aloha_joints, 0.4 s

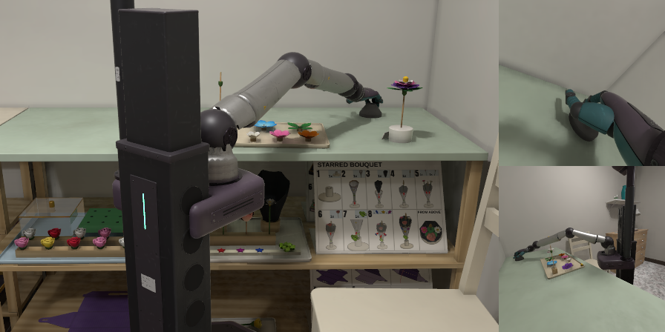R joints -1 72 4 33 -7 11 3, 927 51 791, 46 2 -89, 89 5 46, 17, tips 73 71 89, 20 98 126, 4 108 126, -12 100 123, -29 103 103. Torso joints 486. Base. Camera -875 -861 1243, 74 59 -31, 63 -78 1
[-0.016, 1.249, 0.078, 0.576, -0.128, 0.194, 0.050, 0.18, 0.073, 0.071, 0.089, 0.020, 0.098, 0.126, 0.004, 0.108, 0.126, -0.012, 0.100, 0.123, -0.029, 0.103, 0.103, 0.486, 0.000, 0.000, 0.000]

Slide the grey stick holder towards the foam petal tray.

[-0.003, 1.294, 0.119, 0.506, -0.114, 0.230, 0.036, 0.19, 0.073, 0.071, 0.088, 0.022, 0.099, 0.126, 0.004, 0.111, 0.125, -0.012, 0.112, 0.120, -0.028, 0.104, 0.102, 0.486, 0.000, 0.000, 0.000]
